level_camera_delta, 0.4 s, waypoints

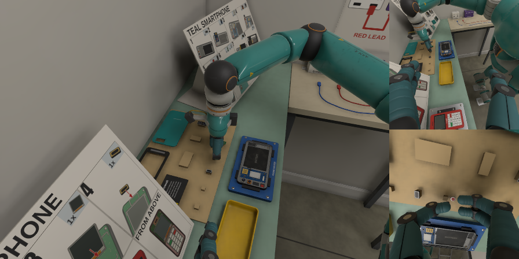R 52 514 462, 0 100 0, 8 0 100, 11, tips 0 -14 128, 12 14 130, -12 14 130. L 74 319 96, 37 51 78, 87 11 -48, 126, tips 0 75 145, 12 -74 147, -12 -74 147. Camera 536, -1 68 73, 100 2 0

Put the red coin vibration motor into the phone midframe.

R502503502500444500501t500499501i500500501m500500500 L500500500
